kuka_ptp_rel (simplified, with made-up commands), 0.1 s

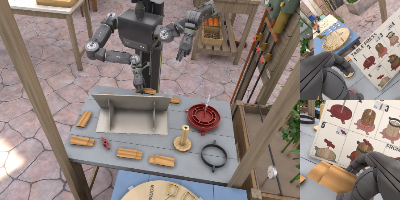R joints 77 0 -96 107 30 -72 109, 392 213 842, -4 41 -91, 96 25 8, 45, tips 13 9 105, 20 67 105, 5 66 105, -8 34 48, -18 34 43. L joints 30 133 -12 110 129 -64 24, 372 409 1153, -4 -18 -98, -97 -23 8, 46, tips 13 -9 105, 20 -66 106, 5 -69 105, -8 -34 55, -18 -32 50. Torso joints 624. Base. Camera 1407 707 1837, -66 -29 -69, -43 90 3

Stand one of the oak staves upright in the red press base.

R: PTP_REL {A1 -0.01, A2 0.92, A3 1.06, A4 1.65, A5 -2.97, A6 0.00, A7 2.02}
R: GRIP(29.8)
L: PTP_REL {A1 -0.32, A2 -0.60, A3 0.51, A4 0.70, A5 -0.32, A6 -0.33, A7 4.82}
L: GRIP(31.2)
L: SET_index({index_x 0.0, index_y -1.5, index_z 0.0})
L: SET_middle({middle_x 0.0, middle_y -3.1, middle_z 0.0})
